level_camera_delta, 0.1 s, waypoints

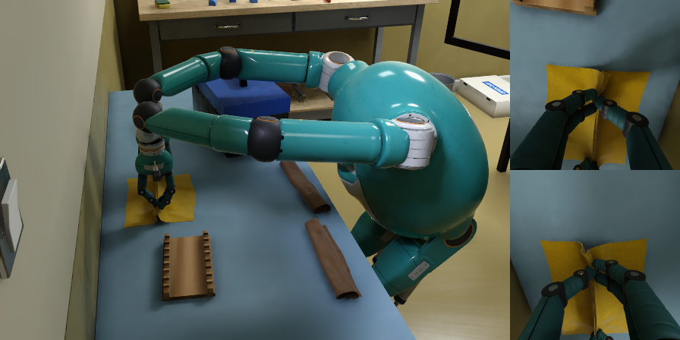R -275 747 1261, 1 100 1, 98 -1 19, 0, tips 0 -7 146, 12 5 147, -12 6 147. L -247 746 1112, 0 100 1, -98 0 -19, 0, tips 0 7 147, 12 -5 148, -12 -4 146. Base. Camera 788, 0 51 86, 100 0 0

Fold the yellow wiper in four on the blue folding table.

R499482500500500499500t500524486i500483491m500482491 L499483500499499500500t500476486i500519490m500516492 B499500500
